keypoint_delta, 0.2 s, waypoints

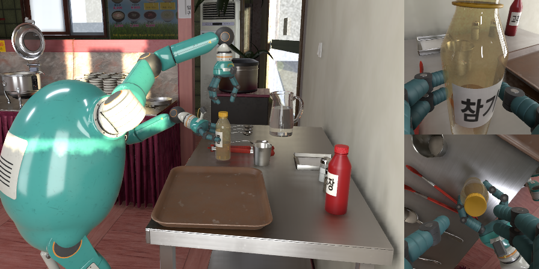R 85 239 1428, 1 100 0, -89 1 -45, 52, tips 0 -35 146, 12 34 146, -12 34 146. L 79 392 1427, 79 27 -55, -58 2 -82, 52, tips 0 35 145, 12 -34 146, -12 -34 146. Camera 480, 0 26 97, 100 0 0

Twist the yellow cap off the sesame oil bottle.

R500505500493500497507500503t500506499i500496500m500496500 L500500500508500513491501488t500473492i500524494m500524494
